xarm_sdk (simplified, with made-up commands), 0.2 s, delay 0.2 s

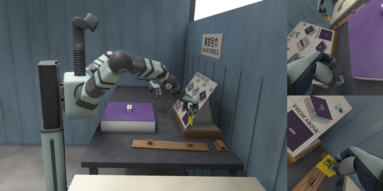R 554 -359 969, 14 1 -99, 95 -28 14, 0, tips 13 35 103, 20 43 106, 5 44 105, -9 35 47. L 556 131 928, 0 0 -100, -35 94 0, 37, tips 13 -15 104, 18 -64 105, 3 -64 105, -11 -64 102. Base. Camera -16 -1245 1329, 33 91 -26, 94 -33 3
right.set_servo_cartesian([554.3, -359.3, 969.4, 172.1, -2.6, 73.9])
right.set_gripper_position(0)
right.move_thumb(12.5, 34.6, 103.4)
right.move_index(19.7, 42.9, 105.7)
right.move_middle(4.7, 43.8, 104.6)
right.move_ring(-8.6, 35.4, 47.4)
left.set_servo_cartesian([555.6, 131.0, 927.6, -179.9, 0.1, -159.5])
left.set_gripper_position(386)
left.move_thumb(12.8, -14.6, 104.2)
left.move_index(17.6, -63.6, 105.4)
left.move_middle(2.9, -63.9, 104.9)
left.move_ring(-10.9, -63.6, 101.9)
base.move(0.0, 0.0, 0.0)

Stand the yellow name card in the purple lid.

right.set_servo_cartesian([520.8, -275.8, 974.6, 172.2, -0.7, 77.6])
right.move_thumb(17.5, 66.0, 84.1)
right.move_index(14.8, 23.9, 95.3)
right.move_middle(3.9, 27.6, 94.5)
right.move_ring(-8.6, 35.1, 48.1)
left.set_servo_cartesian([556.0, 131.1, 927.3, -179.9, 0.1, -159.5])
left.set_gripper_position(392)
left.move_thumb(13.0, -14.6, 104.2)
left.move_index(17.6, -64.3, 105.4)
left.move_middle(2.9, -64.0, 104.8)
left.move_ring(-10.8, -63.7, 101.8)
base.move(-0.1, 0.2, 0.0)
